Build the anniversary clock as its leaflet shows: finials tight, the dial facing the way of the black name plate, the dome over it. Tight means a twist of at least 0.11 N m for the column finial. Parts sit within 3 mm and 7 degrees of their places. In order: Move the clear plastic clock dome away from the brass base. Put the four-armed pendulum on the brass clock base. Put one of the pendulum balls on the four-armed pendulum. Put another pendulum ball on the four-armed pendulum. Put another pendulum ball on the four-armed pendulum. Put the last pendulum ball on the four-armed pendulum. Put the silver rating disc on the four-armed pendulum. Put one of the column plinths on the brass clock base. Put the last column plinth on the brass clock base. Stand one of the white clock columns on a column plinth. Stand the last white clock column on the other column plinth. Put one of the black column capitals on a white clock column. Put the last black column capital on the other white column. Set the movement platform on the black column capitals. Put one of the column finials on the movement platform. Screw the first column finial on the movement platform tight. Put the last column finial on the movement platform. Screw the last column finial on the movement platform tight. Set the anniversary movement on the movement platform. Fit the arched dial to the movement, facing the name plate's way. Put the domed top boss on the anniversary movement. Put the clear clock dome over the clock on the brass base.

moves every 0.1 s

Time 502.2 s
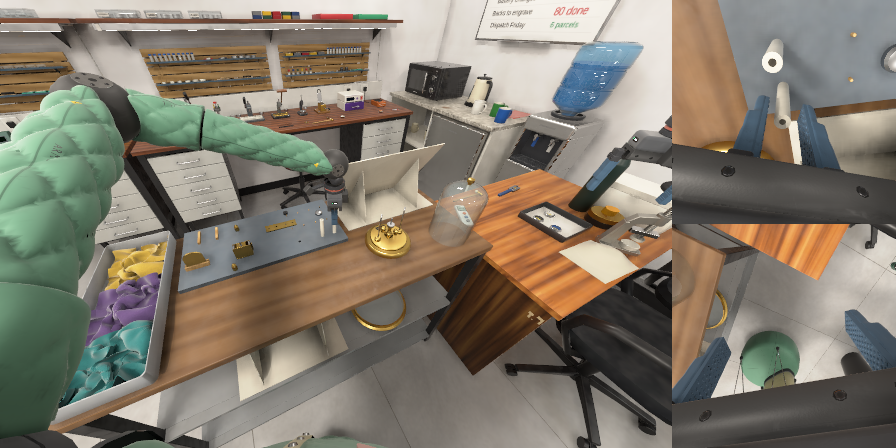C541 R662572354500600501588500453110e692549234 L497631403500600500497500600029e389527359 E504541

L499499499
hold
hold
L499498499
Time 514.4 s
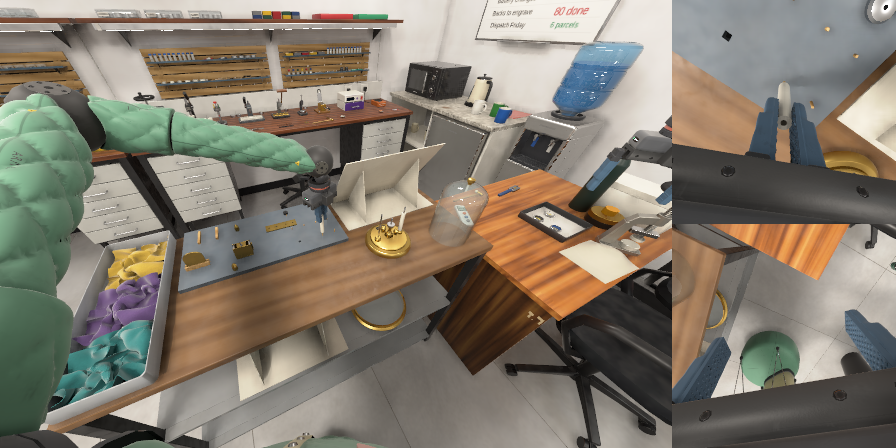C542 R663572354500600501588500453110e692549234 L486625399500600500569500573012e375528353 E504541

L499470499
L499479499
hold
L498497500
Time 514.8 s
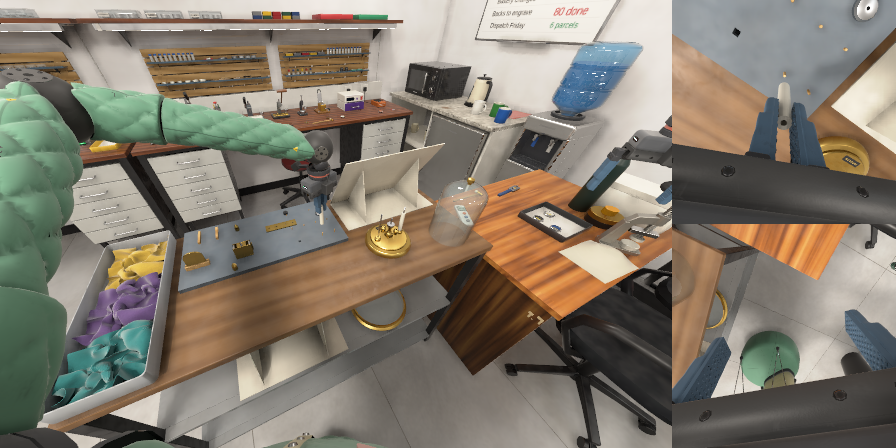C541 R663572354500600501588500453110e692549235 L486616399500600500569500573012e374525351 E504541

hold
hold
L508490497
L518481495
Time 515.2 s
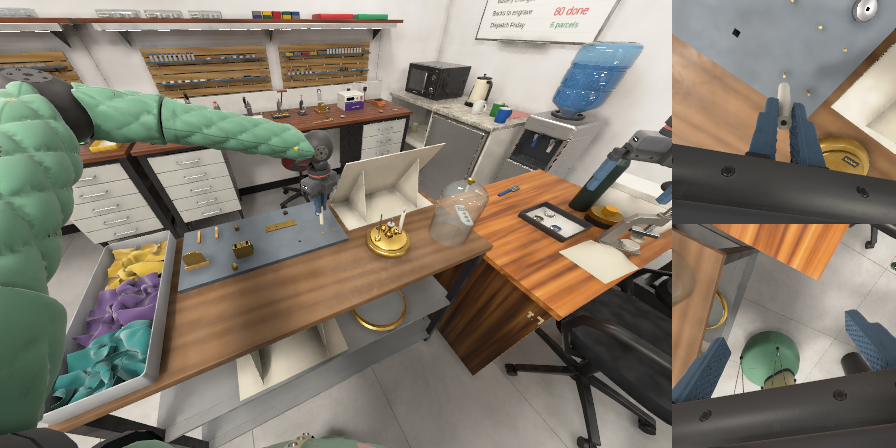C541 R663572354500600501588500453110e692549234 L487615399500600500569500573012e374524351 E504541

L532475494e529489512
L543473492e539487515
L548473491e544488516
L550474491e545489515
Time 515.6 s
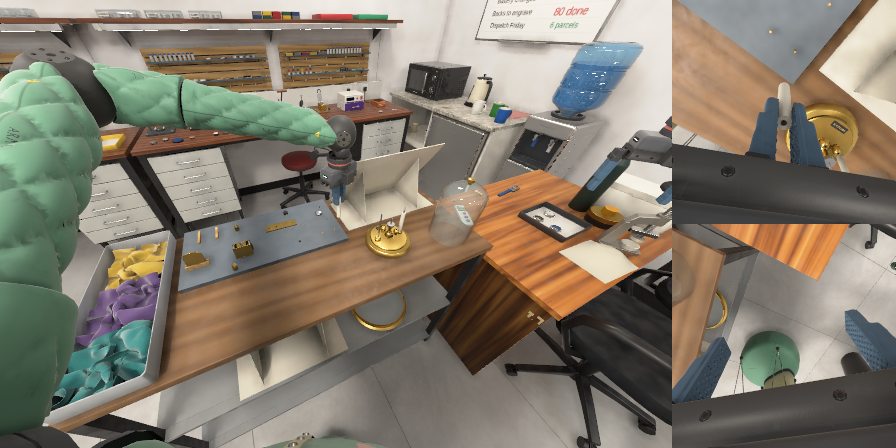C541 R663572354500600501588500453110e692549235 L504605396499600500569501573012e387518356 E504541

L550475491e547490514
L548476490
L549477491
L547481491500500500500
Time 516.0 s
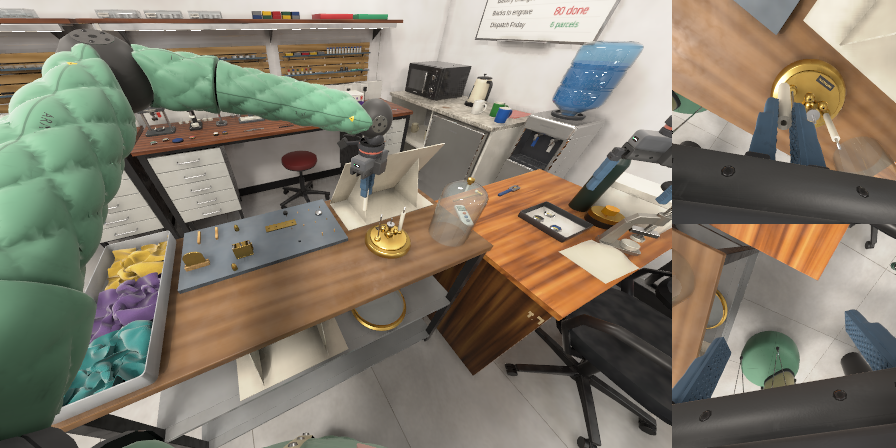C541 R662572354500600501588500453110e692549235 L522596393499600500569501573012e404513360 E504541

L532493494
L514504496
L503507498
hold
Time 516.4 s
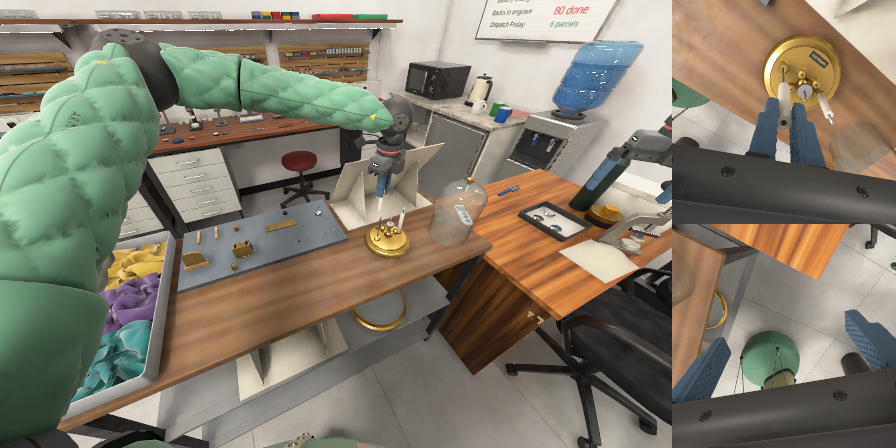C541 R662572354500600501588500453110e691549235 L533595391499600500569501573012e412513362 E504541

hold
hold
hold
hold
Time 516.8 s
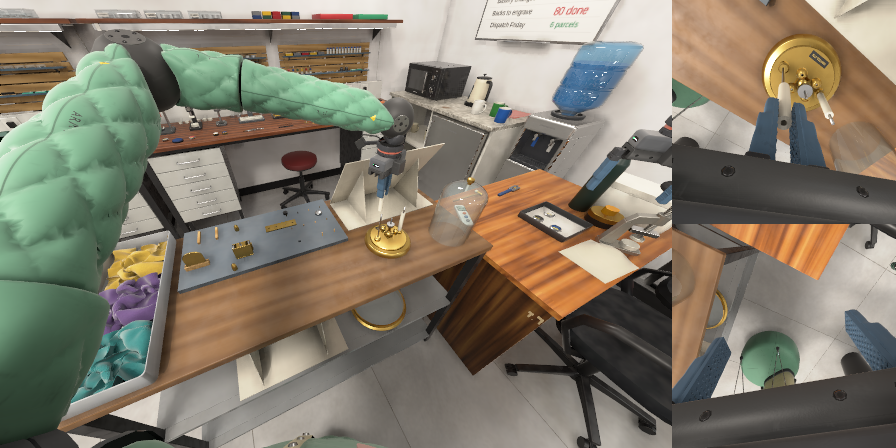C541 R662572354500600501588500453110e692549235 L534596391499600500569501573012e413513362 E504541

hold
hold
hold
hold
hold
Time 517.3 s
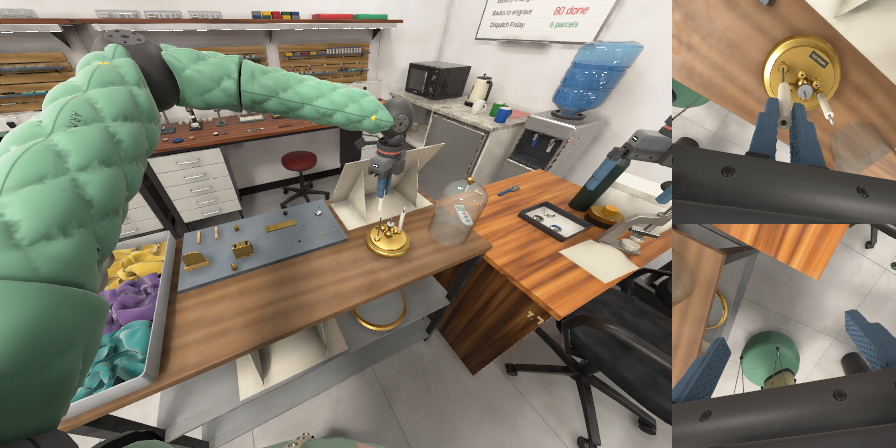C541 R662572354500600501588500453110e692549235 L534596391499600500569501573012e413513362 E504541

hold
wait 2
L501500497
L503502495e511502503
L503503495
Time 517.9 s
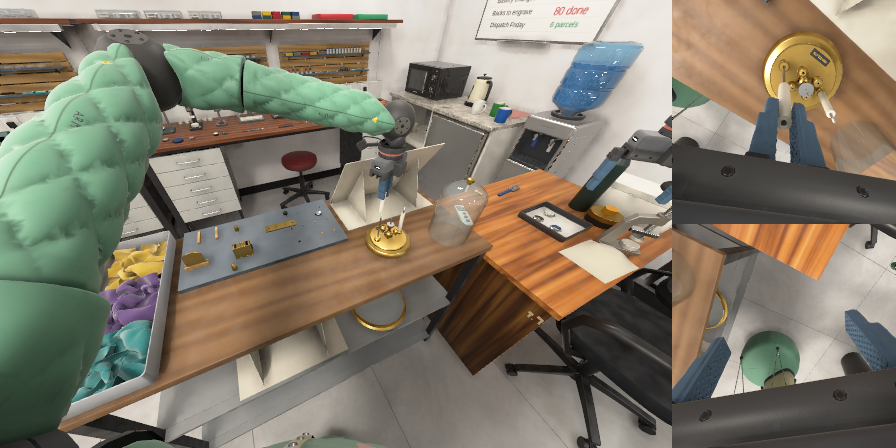C541 R662572354500600501588500453110e692549235 L534597390499600500569501573012e414513362 E504541

L501503497
L500503498
L499503499
L499503499
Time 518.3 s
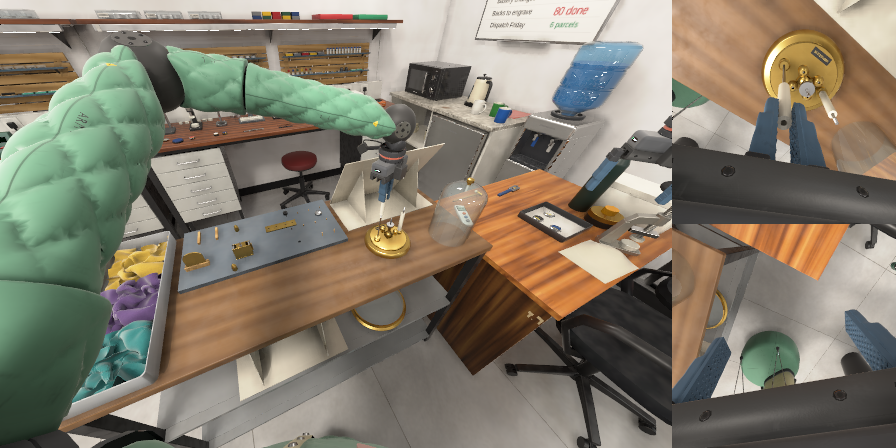C541 R662572354500600501588500453110e692549235 L535599389499600500569501573012e414514362 E504541

L499505499
L499511498
L498519499
L498525499
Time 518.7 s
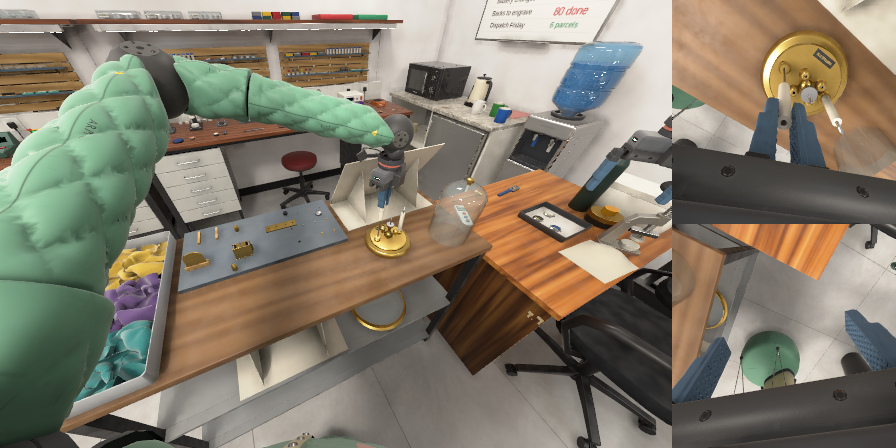C541 R662572354500600501588500453110e692549235 L535605389499600500569501573012e415517363 E504541

L499527499
L499529499
L499527499e512518506
L499526499e511516505
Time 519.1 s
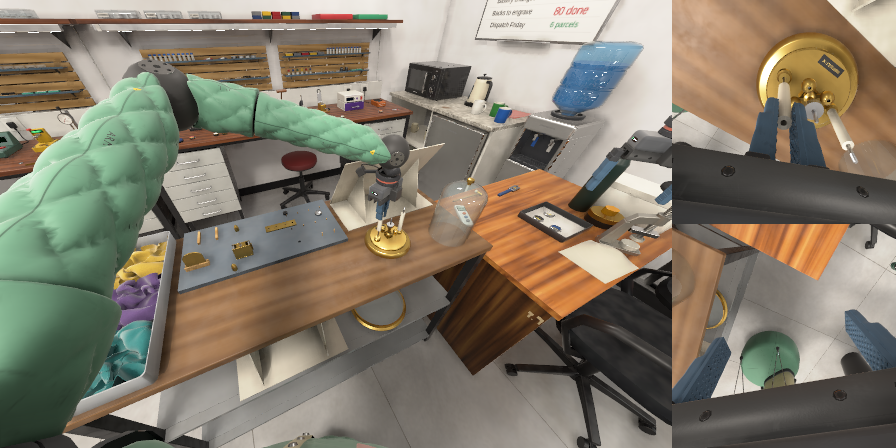C541 R662572354500600501588500453110e692549235 L535616389499600499569501573012e416523365 E504541

L499525499
L499518499
L499510499
hold
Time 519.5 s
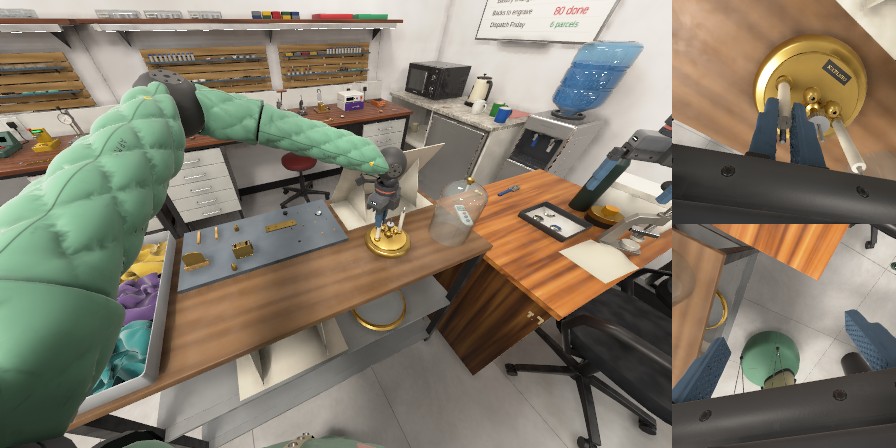C541 R662572354500600501588500453110e692549235 L535624389499600500569501573012e417527366 E504541

hold
L499499499
hold
L499499499500500500514
L499499499500500500512
hold
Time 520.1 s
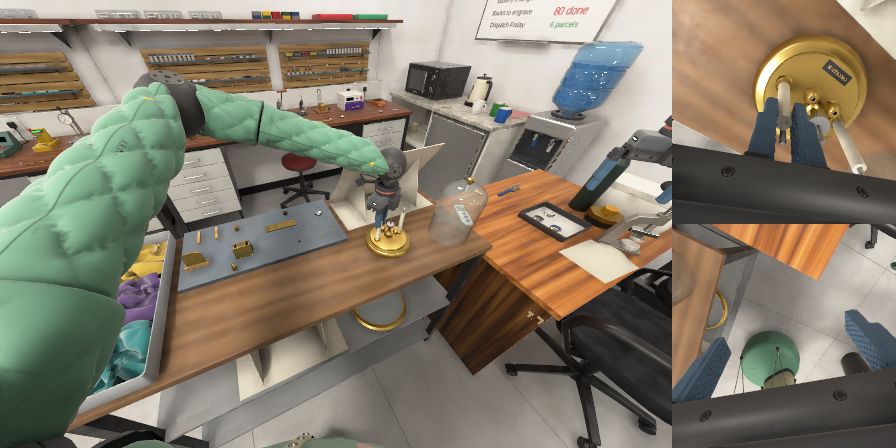C541 R662572354500600501588500453110e692549235 L535624389499600500569501573024e418527366 E504541

hold
L498497499
L498490499
L499480499
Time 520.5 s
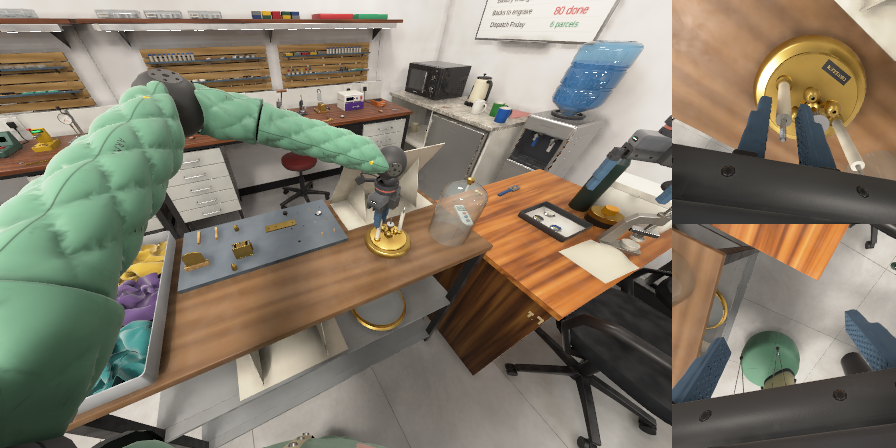C542 R662572354500600501588500453110e692549235 L535622389499600500569501573024e417526366 E504541

L499468498
L496459498500500500511
L483460498e488483494
L468469498e475487492
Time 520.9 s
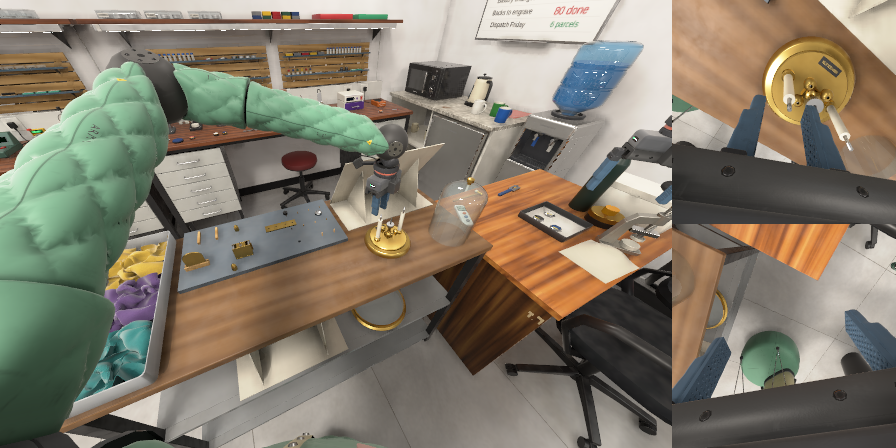C541 R662572354500600501588500453110e691549235 L530608389499600500569501573035e413519364 E504541

L455485498e464495491
L450503498e461504491
L448513499e461510491
L449517500500500500500e463513491
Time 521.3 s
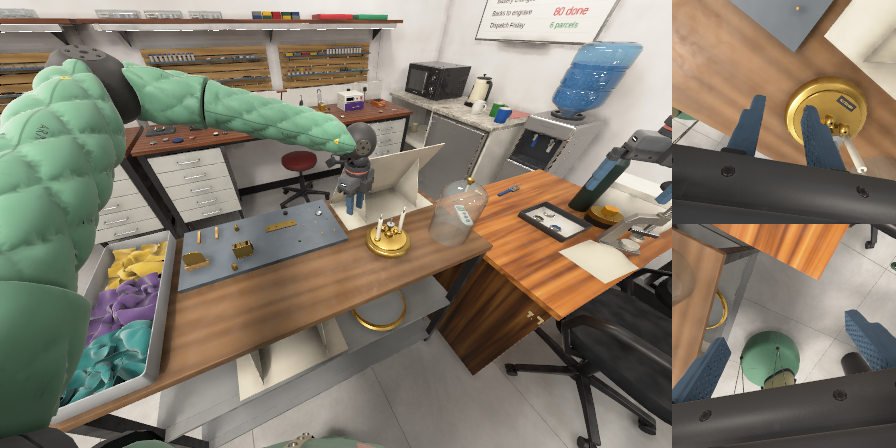C541 R662572354500600501588500453110e692549235 L513608389500600500569501573035e395518359 E504541

L451517505e466514491
L450517510e467514490
L452517514e470514490
L453516518
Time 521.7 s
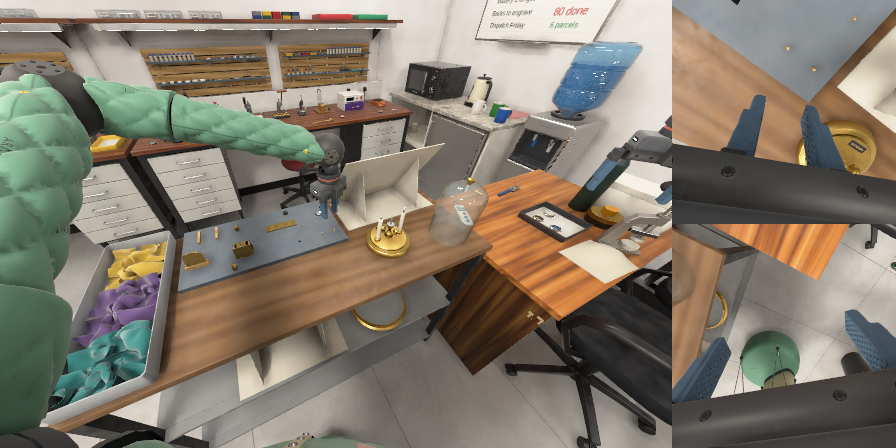C541 R663572354500600501588500453110e692549235 L491617394500600500569500573035e379522353 E504541

L453516523
L456515527
L459514529
L459513532e489512496
